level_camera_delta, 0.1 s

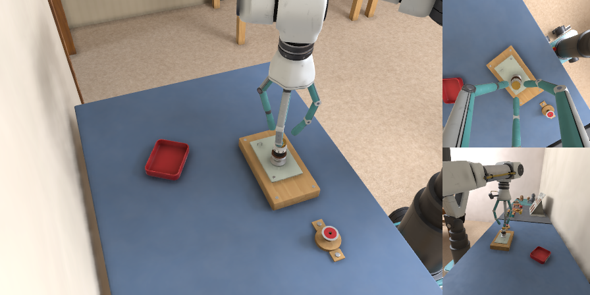R 129 635 610, 0 100 0, 68 0 -73, 39, tips 0 -26 200, 23 13 200, -22 13 200. Camera 759, 0 75 67, 100 0 0

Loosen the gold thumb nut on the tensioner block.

R499519500500523500501t500500500i500500500m500501500
